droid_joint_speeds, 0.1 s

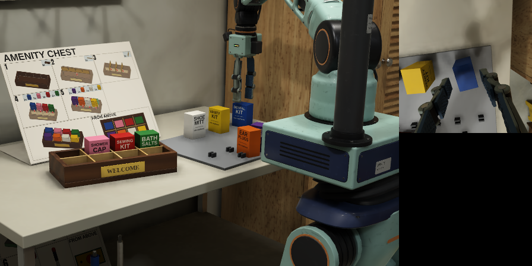R joints 30 65 0 43 0 71 -40, 627 -339 970, 1 0 -100, 19 -98 1, 56. Torso joints 436. Base. Camera -745 1118 1389, 71 -66 -26, -68 -74 2

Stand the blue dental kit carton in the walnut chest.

[-0.01, 0.12, 0.00, 0.00, 0.00, -0.11, 0.01, 0.60, 0.000, 0.000, 0.000, 0.00]
